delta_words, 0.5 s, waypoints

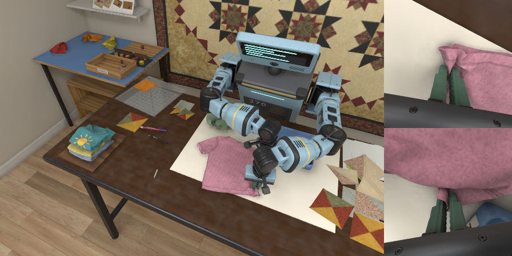R 316 881 722, 9 100 1, -25 1 97, 7. L 255 882 602, 3 99 13, -97 0 22, 6. Base. Camera 900, -1 68 74, 100 1 0

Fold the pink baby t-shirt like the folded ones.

R left 1 down 3 away 2 tipaway 0 close 1 L left 1 down 3 tipaway 0 close 1 B500500500
